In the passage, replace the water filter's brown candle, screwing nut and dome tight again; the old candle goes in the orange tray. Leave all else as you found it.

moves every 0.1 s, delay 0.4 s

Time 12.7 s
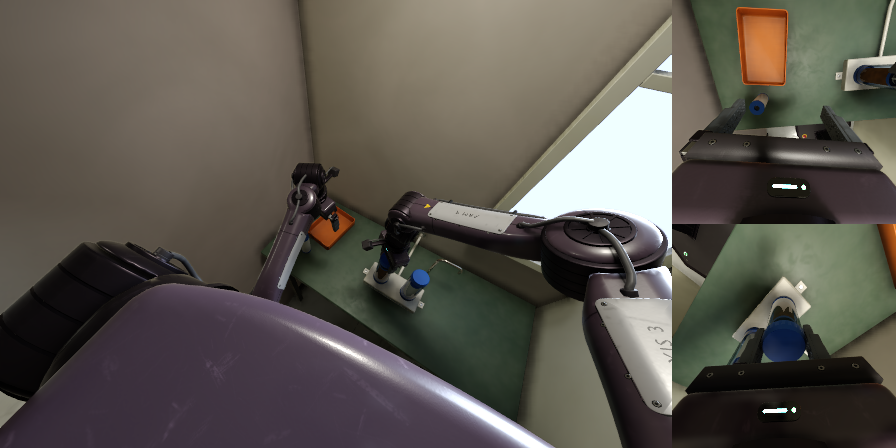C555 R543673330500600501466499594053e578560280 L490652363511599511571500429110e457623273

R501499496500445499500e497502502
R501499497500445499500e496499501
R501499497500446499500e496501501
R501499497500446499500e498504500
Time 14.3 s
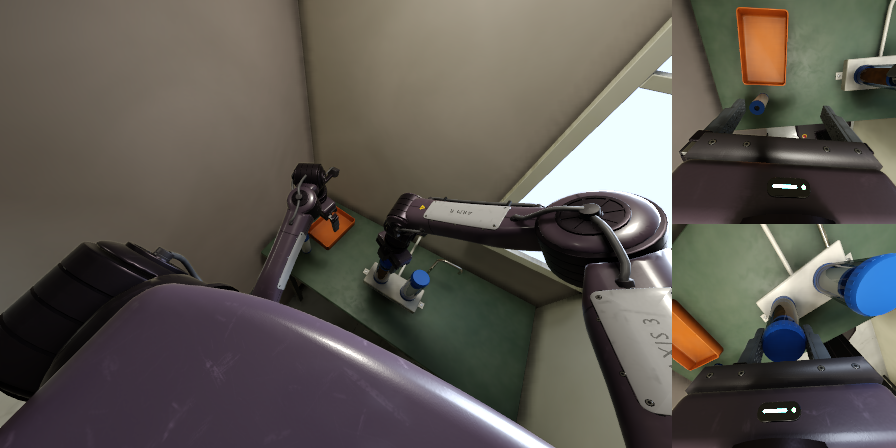C555 R543673330500600499551499414053e574554281 L490652362511599511571500429110e457623273

R500499499500524500500
R500499499500544500500
R501500499500553500500
R500500498501555500500
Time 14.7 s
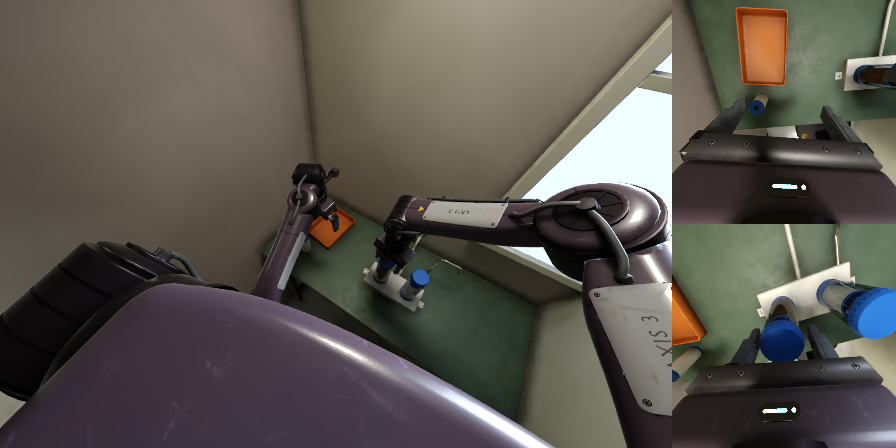C555 R543673330500600500566500425067e572552283 L490652363511599511571500429110e457623273

R500499498501555500500
R500499499500555500500
R500499499500554500500
R501499499500554500500
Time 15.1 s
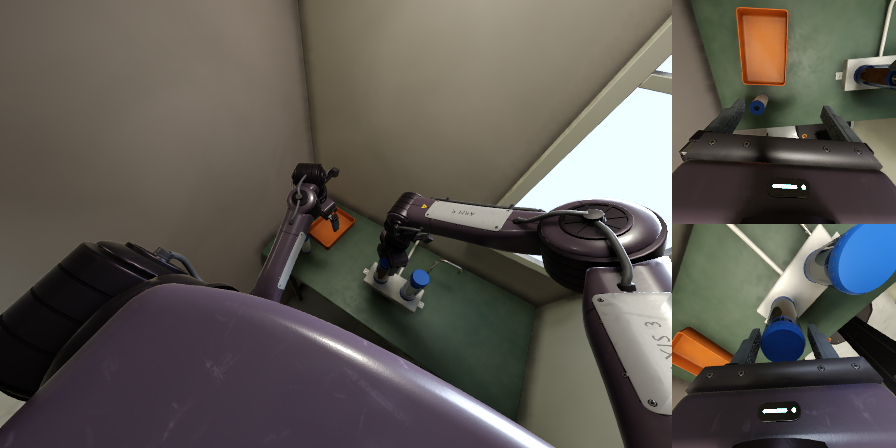C555 R543673330500600500506500400067e576557281 L490652363511599511571500429110e457622273

R501499498500555500500
R501500498500555500500
R500500498500554500500
R500499498500554500500
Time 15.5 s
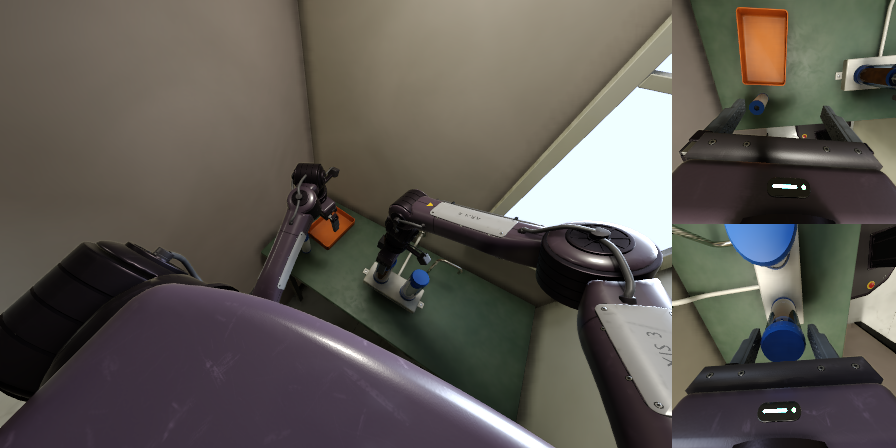C555 R543673330500600500430500429067e579564278 L490652363511599511571500429110e457623273

R500499498500554499500
R500500499500555499500
R500499499501555500500
R501499498501554500500
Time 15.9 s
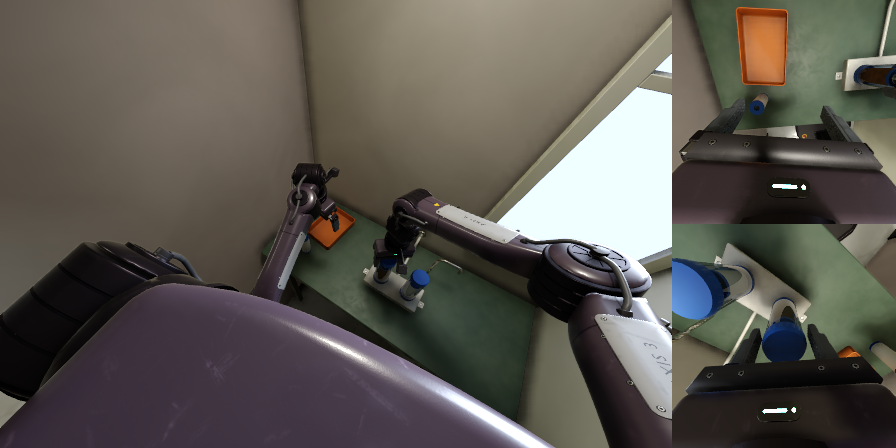C555 R543673330500600500400500504067e581571276 L490652363511599511571500429110e457623273

R500499498500554500500
R500500498500555500500
R500500499500555500500
R500499499500554500500
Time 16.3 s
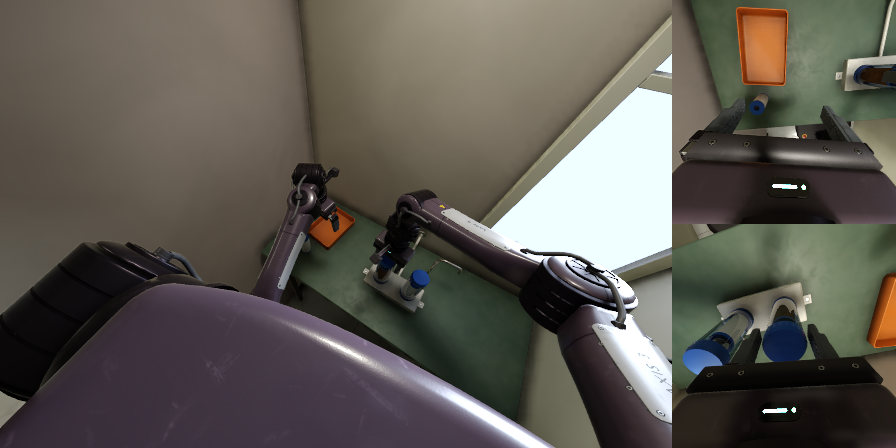C555 R543673330500600500436500577067e581577273 L490652363511599511571500429110e457623273

R500499498500554500500
R500499498500555500500
R501499498500555500500
R500499499500554500500
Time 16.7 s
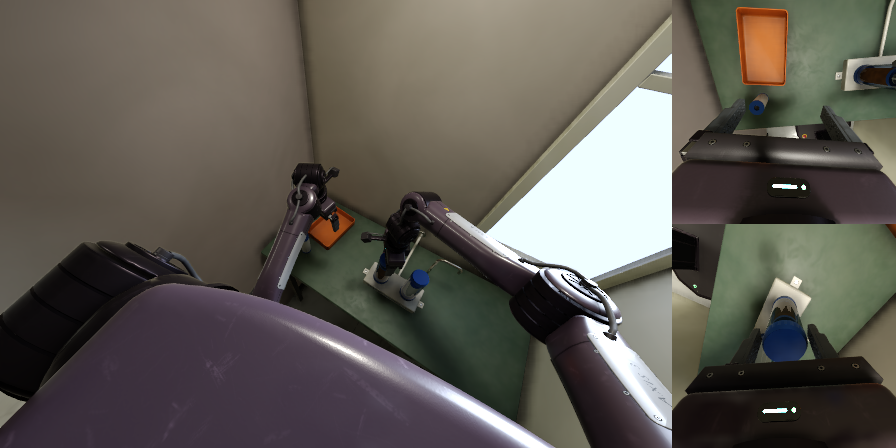C555 R543673330500600500515500599067e581583270 L490652363511599511571500429110e457623273

R500500499500554500500
R500500498500555500500
R500499498500555500500
R500499498500554500500
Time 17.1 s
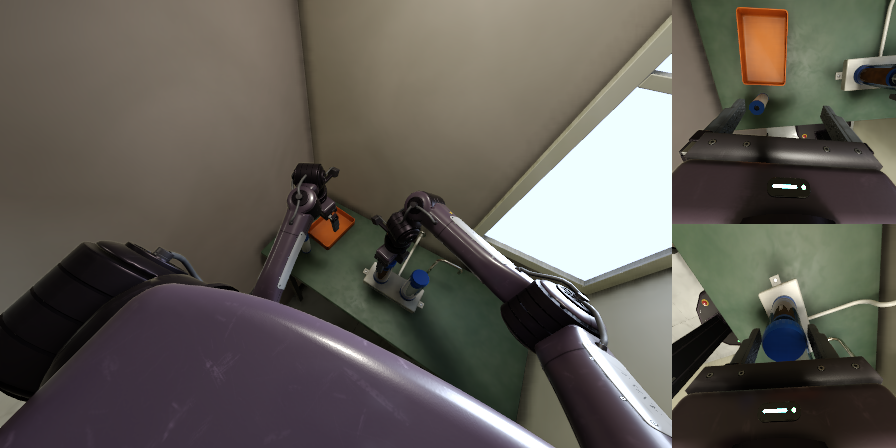C555 R543673330500600500583500555067e579588268 L490652363511599511571500429110e457623273

R500499498500554500500e495505498
R500499499500551500500
R500499499500532500500
hold
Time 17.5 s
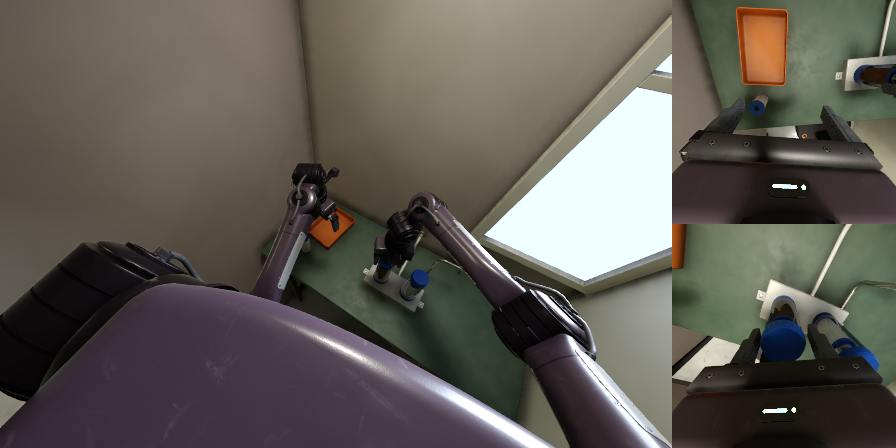C555 R543673330500600500597500475067e577593265 L490652363511599511571500429110e457623273

hold
R501499498501500500460
R501499498500500500460
R500500498500500500460
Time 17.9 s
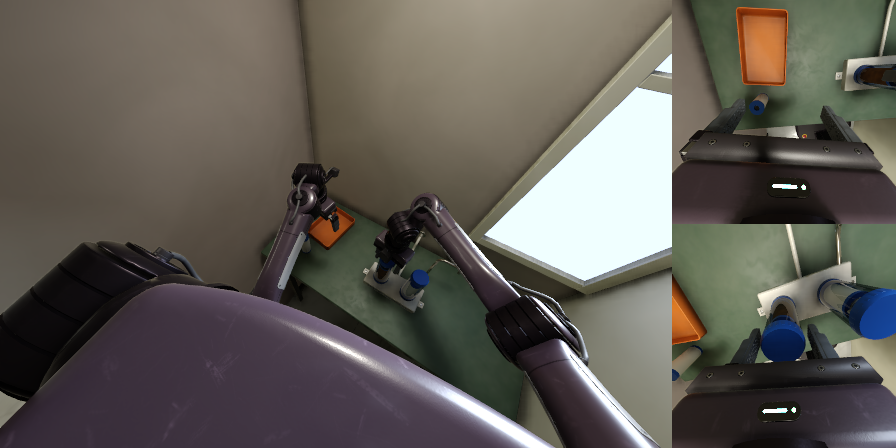C555 R543673330500600500566500425067e575595264 L490652363511599511571500429110e457623273

R500499499
hold
R500499499500500500460
R502499497500500499490
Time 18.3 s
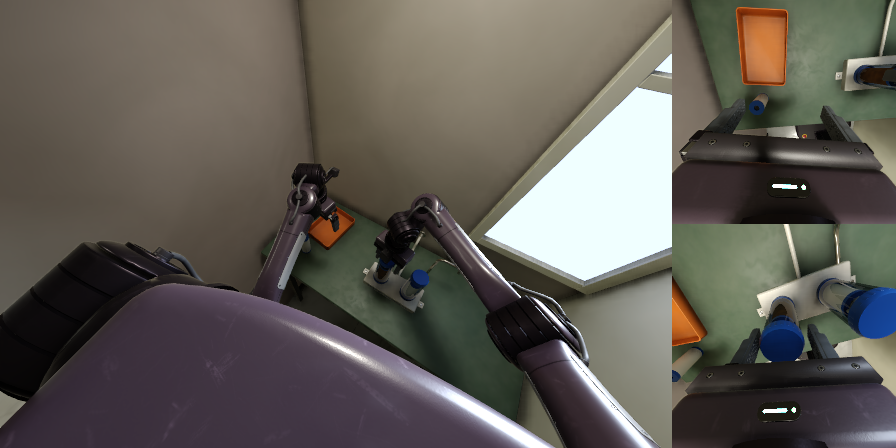C555 R543673330500600500566500425067e575596264 L490652363511599511571500429110e457623273

R501499498500500499490
R502499498500500499490
hold
hold
hold
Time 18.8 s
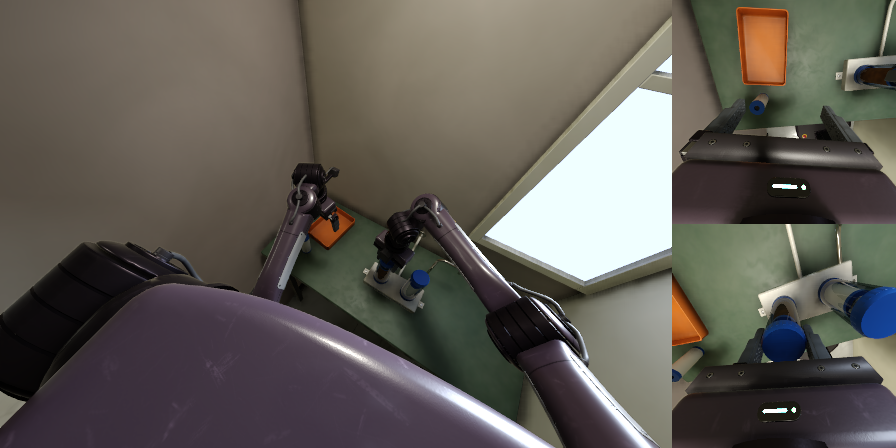C555 R543673330500600500566500425053e575596264 L490652363511599511571500429110e457623273

hold
R501499498500476499500
R501499498500453499500
R501499498500446499500
R501499498500446499500
R501499498500445499500
R501499498500445500500
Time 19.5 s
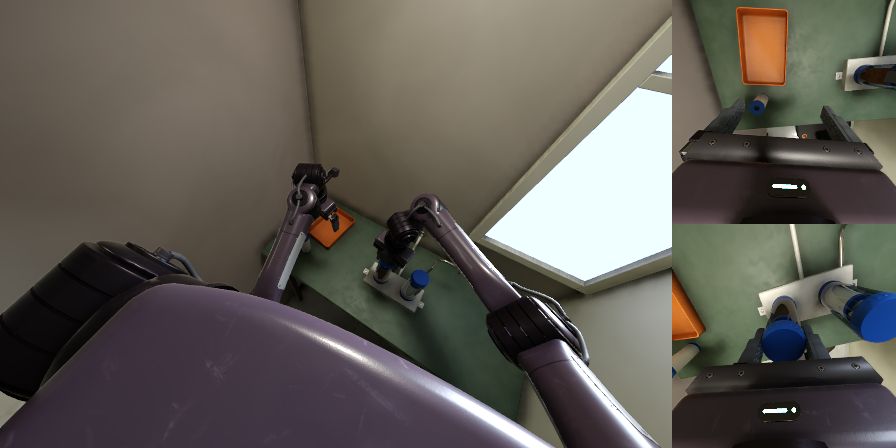C555 R543673330500600500576500435053e576595264 L490652363511599511571500429110e457623273

R501499498500445500500
R500498498500445500500
R500499498500445500500
R500499498500445500500
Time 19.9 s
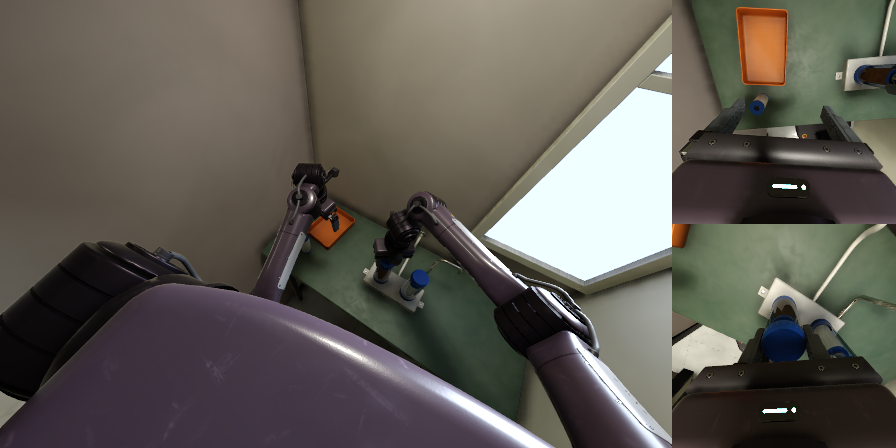C555 R543673330500600500600500502053e578591266 L490652363511599511571500429110e457623273

R500499498500445500500
R500499497500445500500
R500499497500445500500e503486506
R500499497500445500500
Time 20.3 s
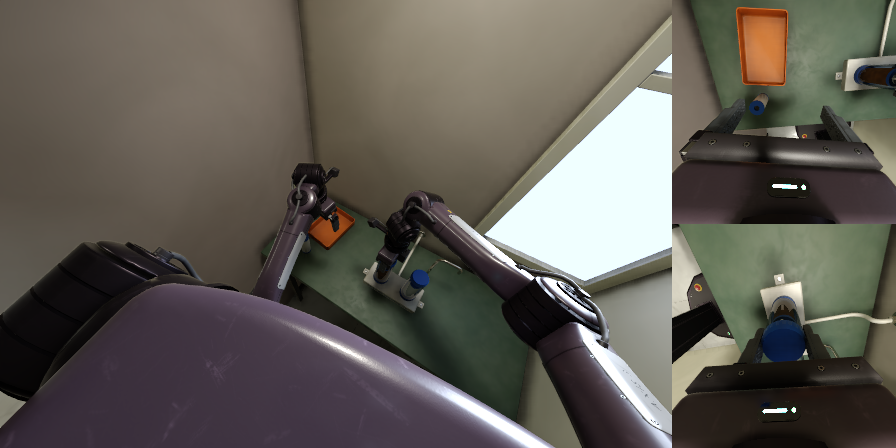C555 R543673330500600500557500582053e579587269 L490652363511599511571500429110e457623273

R500499497500446500500
R500499497500446500500
R500499497500445500500
R500498496500445500500
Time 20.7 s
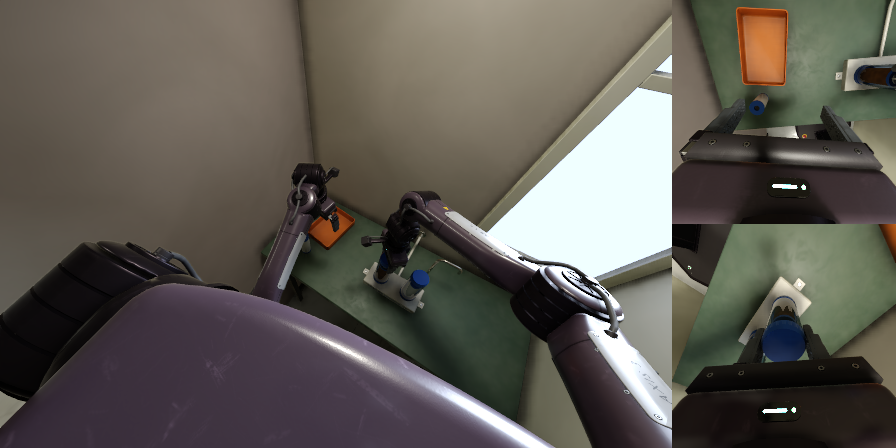C555 R543673330500600500477500597053e581581271 L490652363511599511571500429110e457623273

R500498496500445500500
R500498496500445500500
R500498496500445500500
R500498496499445500500
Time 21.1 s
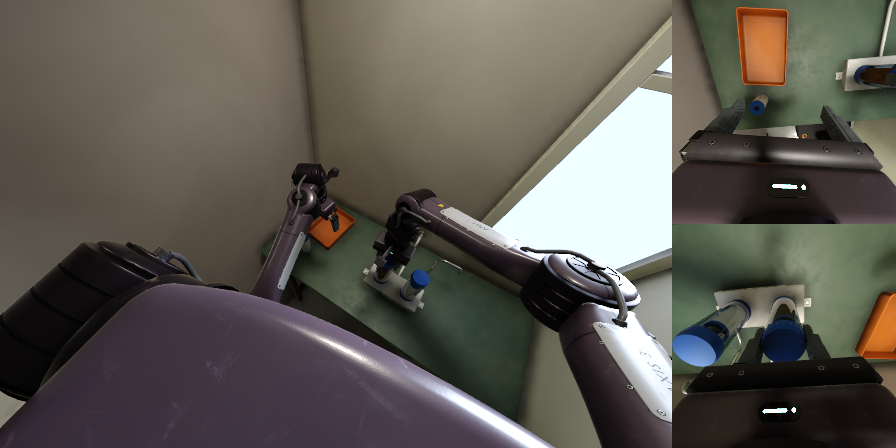C555 R543672330500600500412500548053e581576273 L490652362511599511571500429110e457623273

R501498496499445500500
R501498496499445500500e492482508
R501498496499445500500
R501498497499445500500
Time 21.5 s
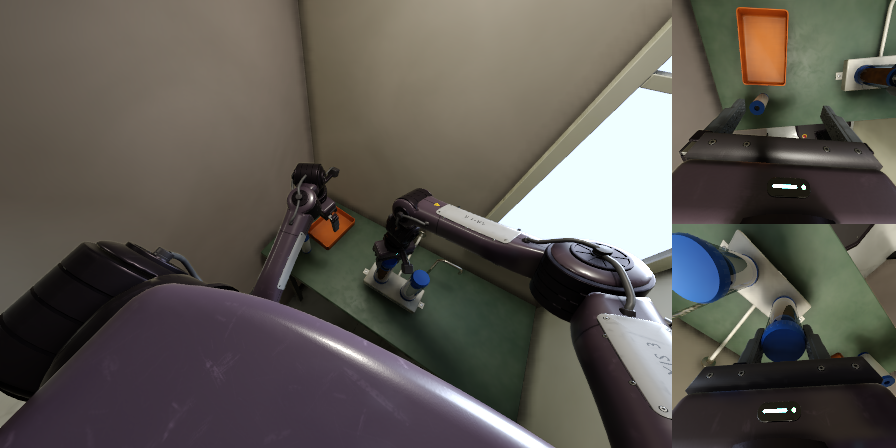C555 R543672330500600501405500467053e581570275 L490652362511599511571500429110e457622273

R501498497500445499500
R501499497500445499500
R501499497500445499500
R501499497500449499514
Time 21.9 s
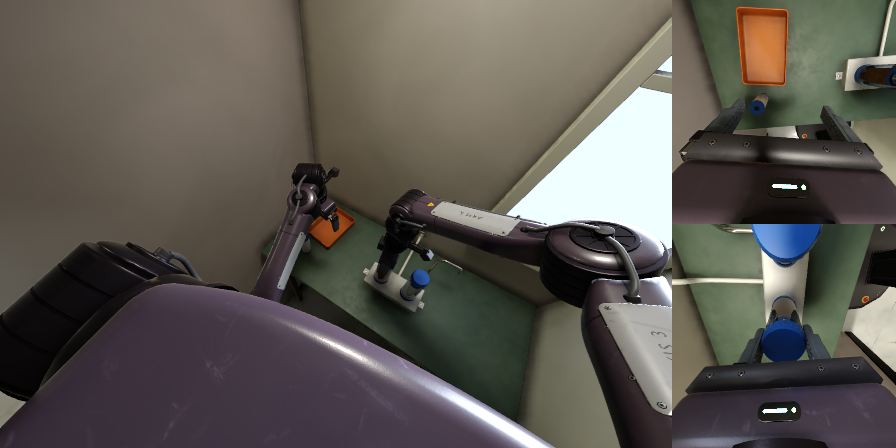C555 R543672330500600501452500412053e580562278 L490652362511599511571500429110e457623273

R501499497500468499500
hold
R501499498
hold
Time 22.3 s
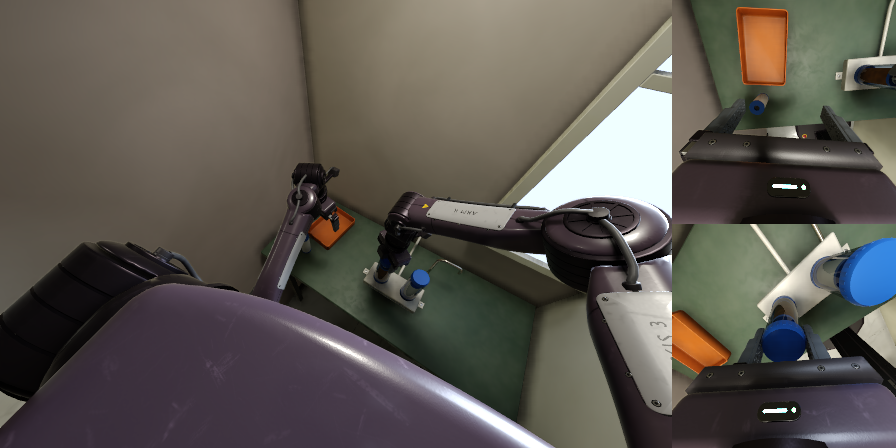C555 R543672330500600500543500410053e576555281 L490652362511599511571500429110e457623273

R500498499500500500500
R499499499500504500500
R499499499500523500500
R499499499500544500500
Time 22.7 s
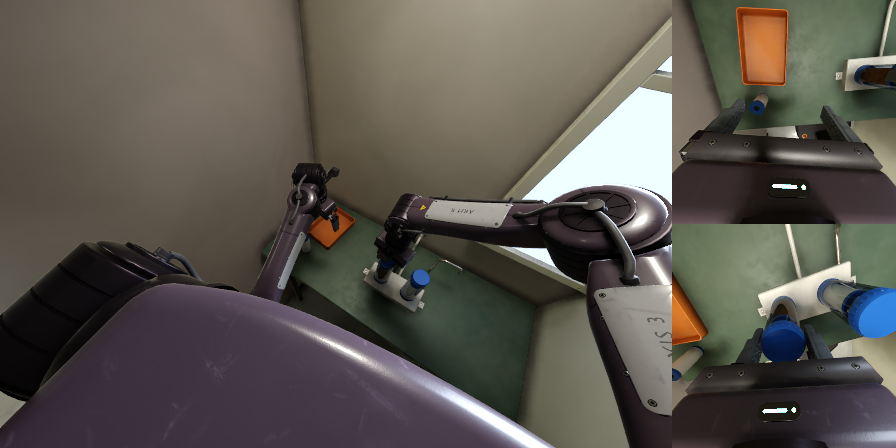C555 R543672330500600500566500425064e574552282 L490652362511599511571500429110e457622273

R501499499500553500500
R501500498500555500500
R501500498501555500500
R500499498501554500500
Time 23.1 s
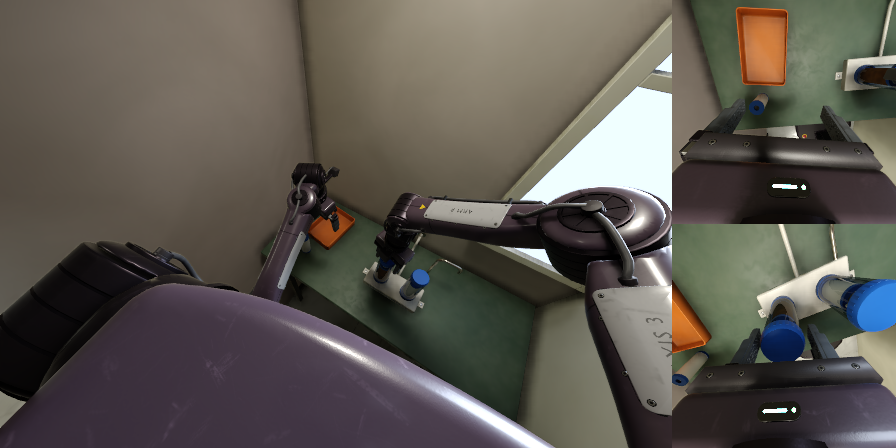C555 R543672330500600500554500416067e574553282 L490652363511599511571500429110e457623273

R500499498500554500500
R500500499500555500500
R501500499500555500500
R500499498500554500500
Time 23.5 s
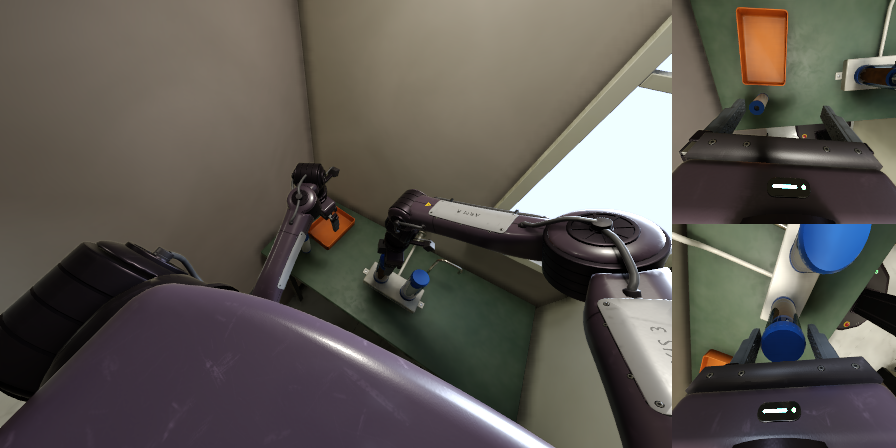C555 R543672330500600500475500403067e579561279 L490652363511599511571500429110e457623273

R501499498500554500500
R501499499500555500500
R500499499500555500500
R500500498500554500500
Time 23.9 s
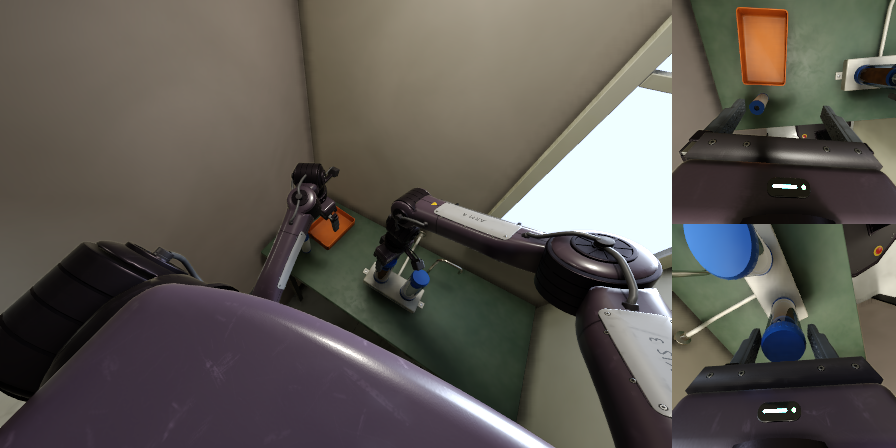C555 R543672330500600500411500454067e581568277 L490652363511599511571500429110e457623273

R500500498500554500500
R500499499500554499500
R500499498500555499500
R500499498500555500500
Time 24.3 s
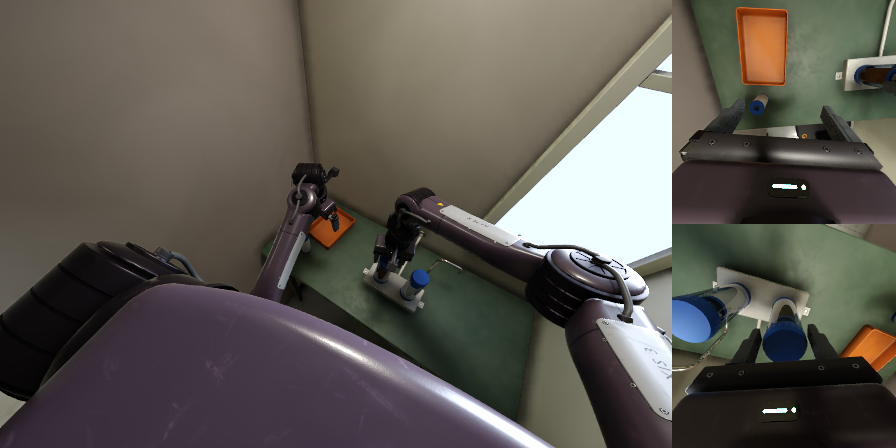C555 R543672330500600500406500535067e582574274 L490652363511599511571500429110e457623273

R501499498500554500500
R500499499500554500500
R500500499501555500500
R500500498500555500500
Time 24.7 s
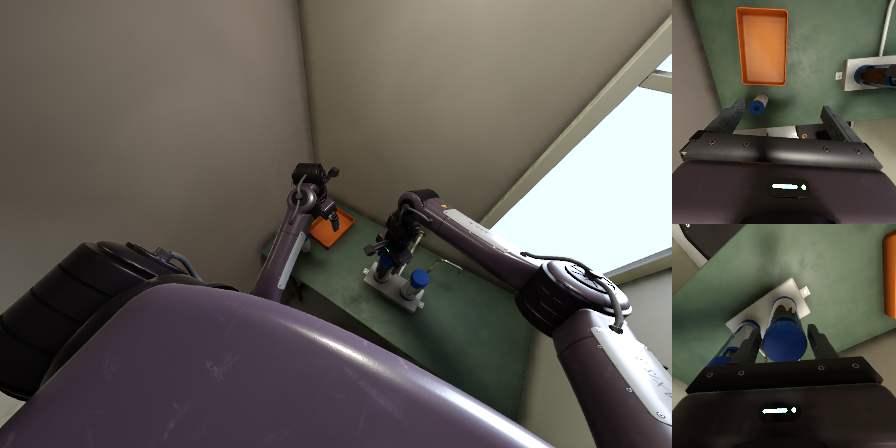C555 R543672330500600500463500593067e581580271 L490652363511599511571500429110e457623273

R500499498500555500500
R500499499500554500500
R500499498500554500500
R500499498500555500500e495506498
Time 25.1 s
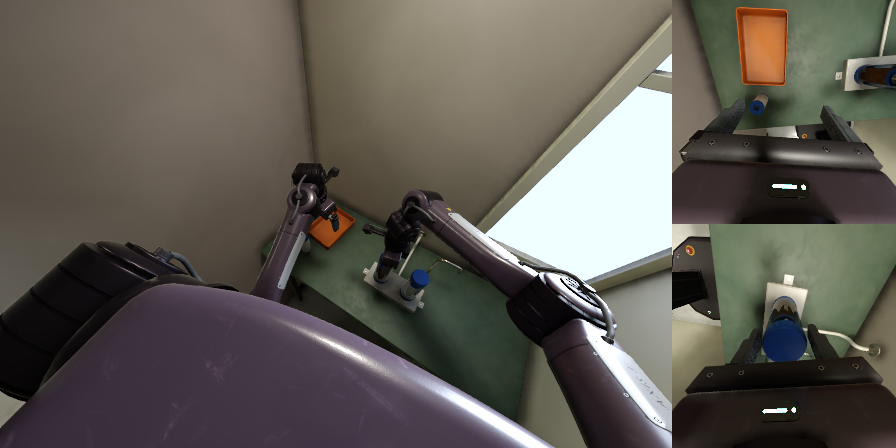C555 R543672330500600500545500590067e580586269 L490652363511599511571500429110e457623273

R500499498500555500500
R501500499500554500500
R500500499500554500500
R500499498500551500500
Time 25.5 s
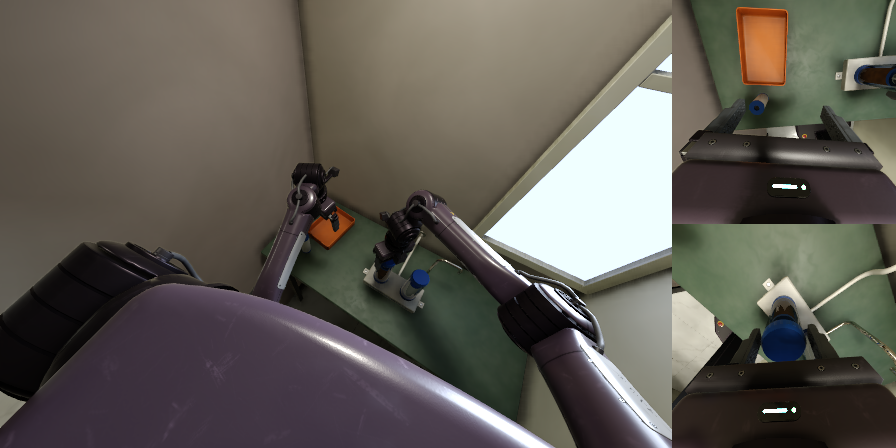C555 R543672330500600500596500527067e578590267 L490652363511599511571500429110e457623273

R500499498500532500500
hold
hold
R501499499501500499460
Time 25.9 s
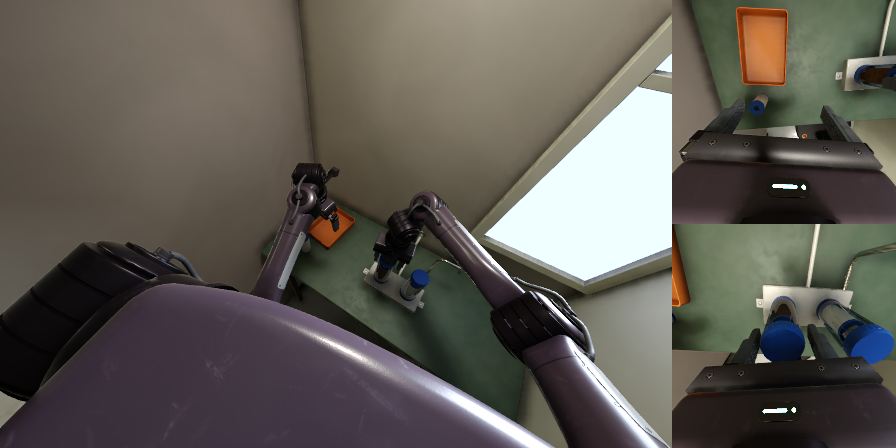C555 R543672330500600500585500447067e576594265 L490652363511599511571500429110e457623273

R501499499501500499460
R500499498500500500460
R500499498500500501460
R501499497500500500460
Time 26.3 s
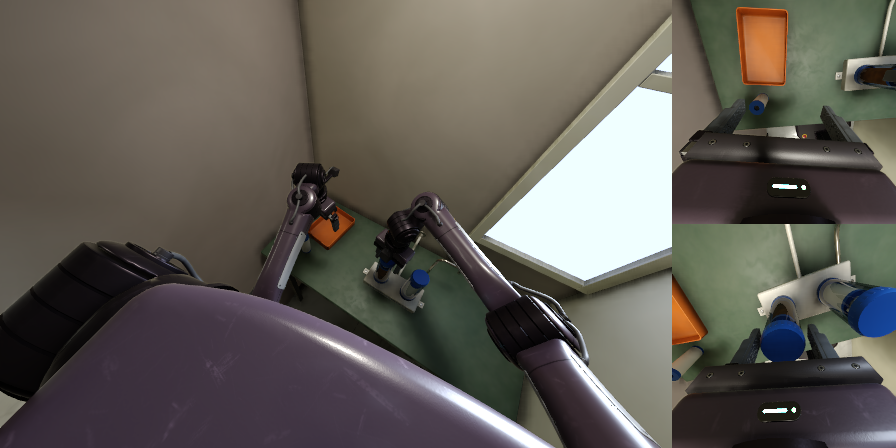C555 R543672330500600500566500425067e575595264 L490652363511599511571500429110e457623273

R501499497500500500490
R501499497500500500490
R501499497500500500490
hold
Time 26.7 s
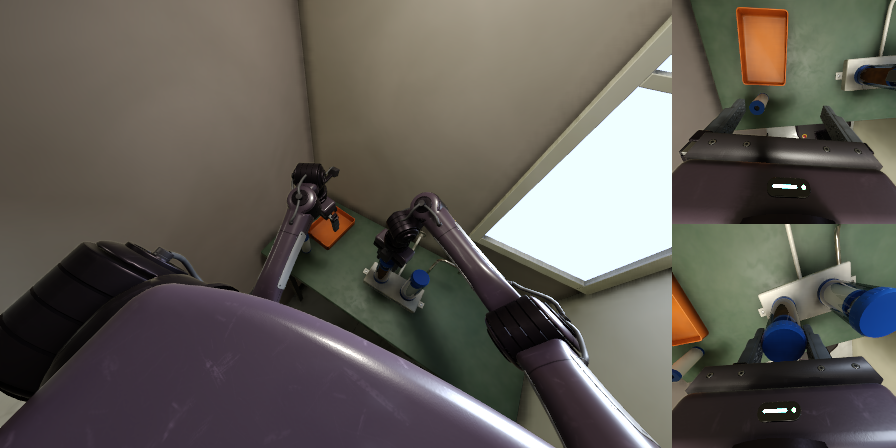C555 R543672330500600500566500425053e575596264 L490652363511599511571500429110e457623273

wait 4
R501498497500476500500
R501498497500453500500
R501498498500445500500
R501498498500445500500
R501498498500445500500
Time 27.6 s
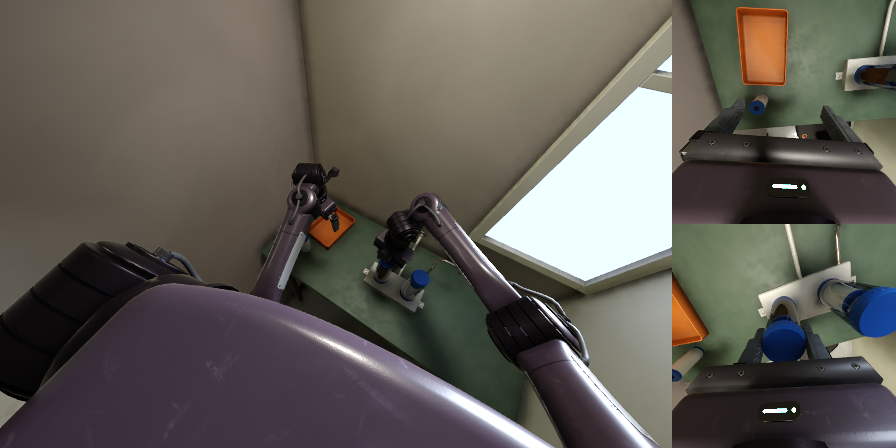C555 R543672330500600500569500428053e575596264 L490652362511599511571500429110e457622273

R501498498500444500500
R501498498500444500500
R500498498500445500500
R500498497500445500500
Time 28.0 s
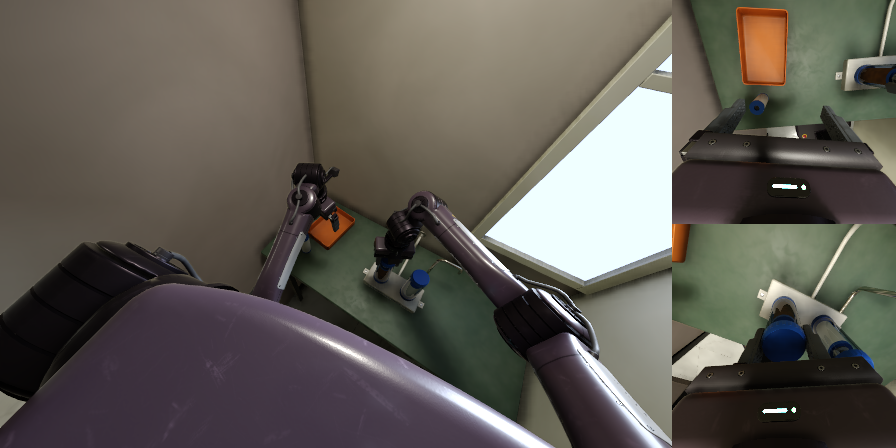C555 R543672330500600500600500501053e578592266 L490652363511599511571500429110e457623273

R500498497500445500500e502485509
R500498497500445500500
R500498497500445500500
R500498497500445500500
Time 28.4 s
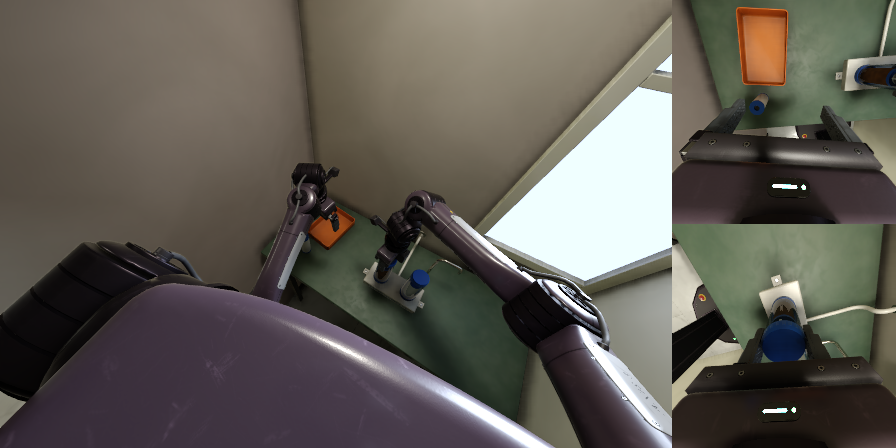C555 R543672330500600500565500576053e580588268 L490652363511599511571500429110e457623273

R500498497500445500500
R500498497500445500500
R500498497500445500500
R500498497500445500500
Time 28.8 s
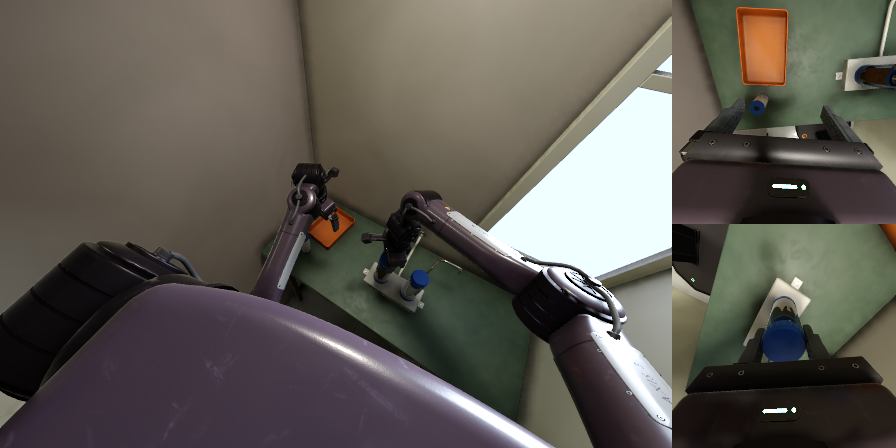C555 R543672330500600500488500599053e581582270 L490652362511599511571500429110e457623273

R500498497500445500500
R500498497500445500500
R500498497500445500500
R500498497500445500500
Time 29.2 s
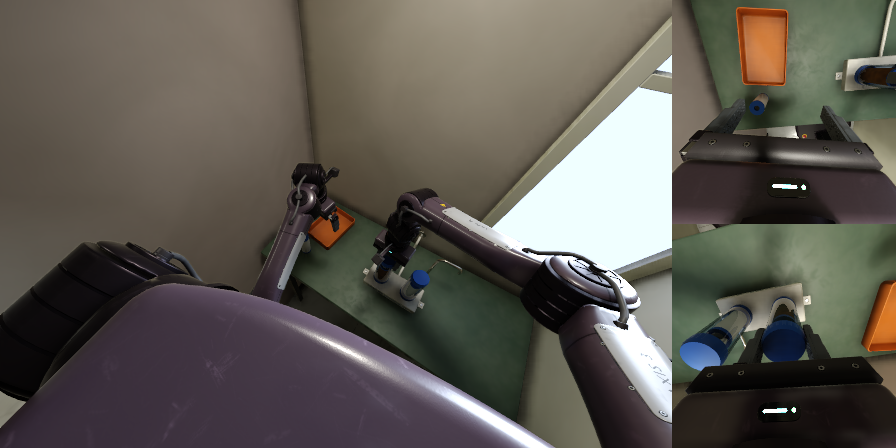C555 R543672330500600500418500557053e582577272 L490652362511599511571500429110e457623273

R501498497500445500500
R501499498500445500500
R500499498499446500500
R500498498499446499500e489482509
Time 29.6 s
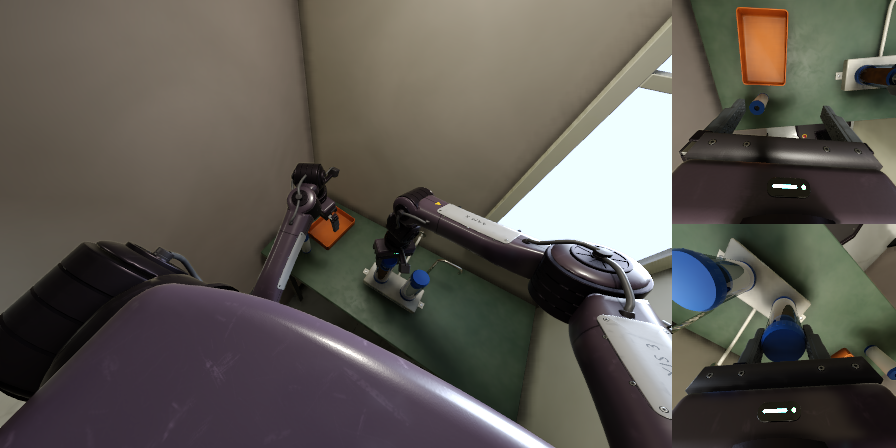C555 R543672330500600500403500477053e581571275 L490652362511599511571500429110e457623273

R500498498500445499500
R501499498500445500500
R501499498499445500500
R501498498500445500500
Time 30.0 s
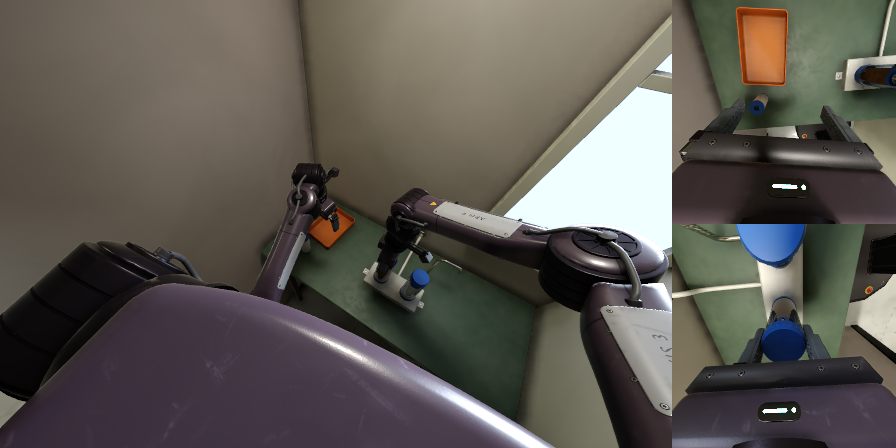C555 R543672330500600500452500413053e580565278 L490652363511599511571500429110e457622273

R500498498500450500500
R500496498499469499500
R500495498
R501496498500499500500
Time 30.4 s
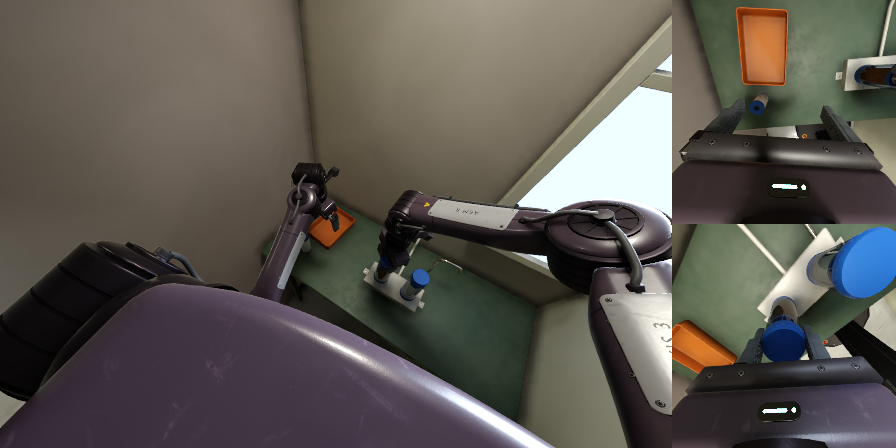C555 R543671330500600500534500406053e577556281 L490652363511599511571500429110e457623273

hold
R501499499
hold
R500498499
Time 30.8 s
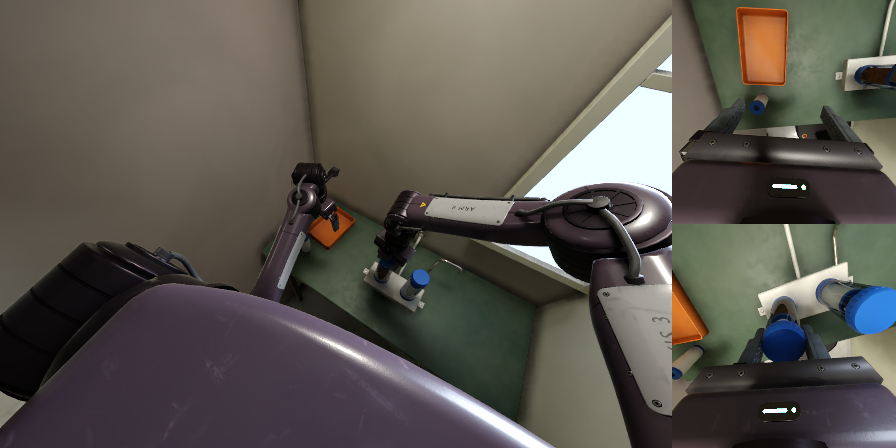C555 R543670330501600500566499425053e574551282 L490652363511599511571500429110e457623273

R500490498500502500500
R500481498500506500500
R501468499501518500500
R501458498500529500500
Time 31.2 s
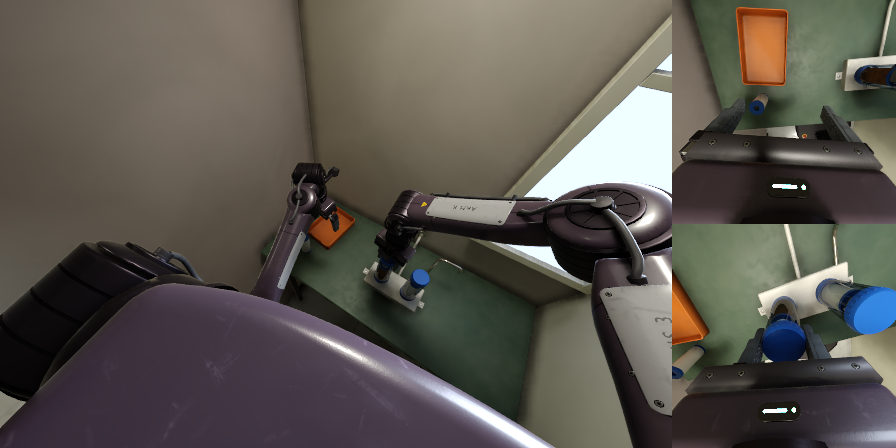C555 R543670330500600500566500425053e574551282 L490652363511599511571500429110e457623273

R501453498500535500500
R500452498500536500500
R500452499500536500500
R500455497500535500500
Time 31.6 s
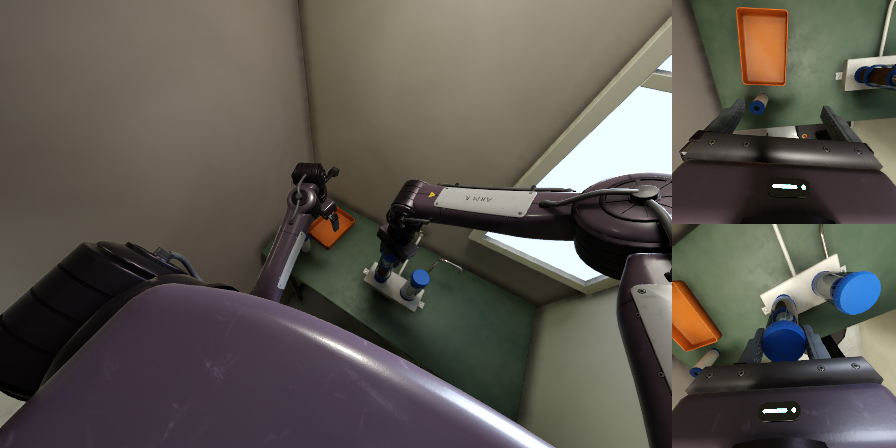C555 R543659330500600501550500413053e578546281 L490652363511599511571500429110e457623273

R501465490500533500500
R503476482500531500500
R506488468500532500500e521492486
R509496455500535500500e527493481
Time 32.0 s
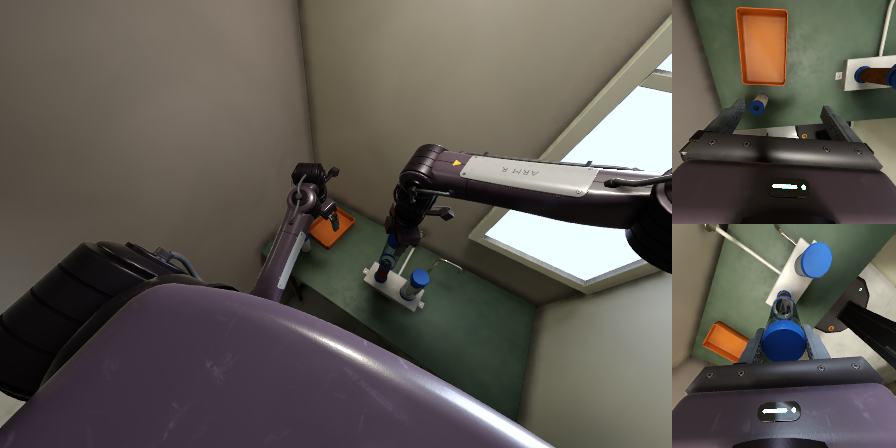C555 R543638330500600500498500400053e584538277 L490652363511599511571500429110e457623273

R510499447500539501500e527492478
R509502445500541501500e527497477
R507510453499541500500e522509483
R505520465499540500500e515519490
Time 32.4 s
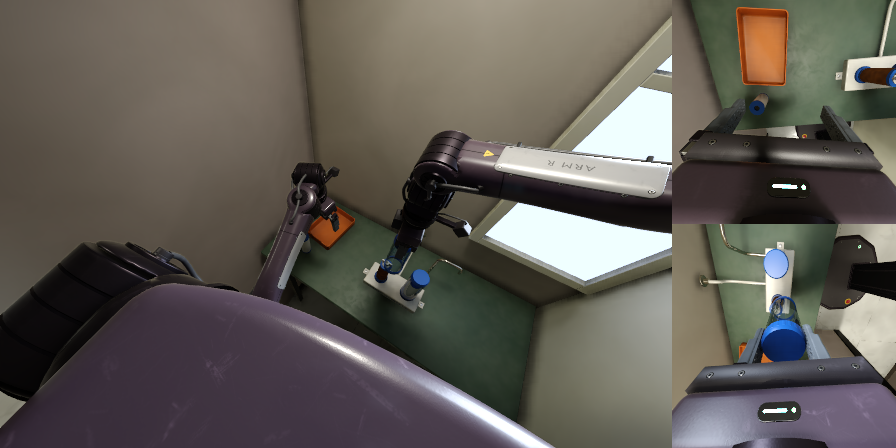C555 R545630320501600501450501413053e592534272 L490652363511599511571500429110e457623273

R503533481499539500500e508527498
R501544491500540500500e501533504
R500550497500541500500e499541504 Le501500502
R500552498500541500500e497546502
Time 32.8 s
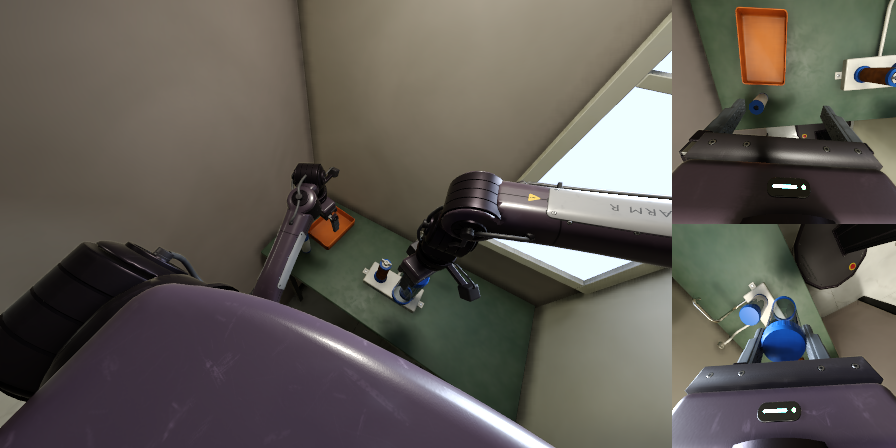C555 R547632301500600501413500452053e603534263 L490652363511599511571500429110e457623274

R500552498501540500500
R500549498501538500500
R500538498501530500500
R500524499500519500500
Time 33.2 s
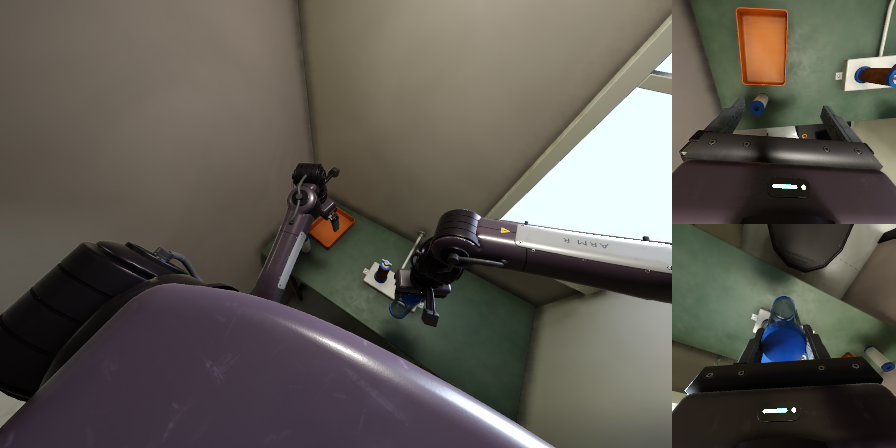C555 R548650295500600499401500511053e605548262 L490653363511599511571500429110e457623273

R499511500500509500500
R499503499
hold
R500499499500500500500
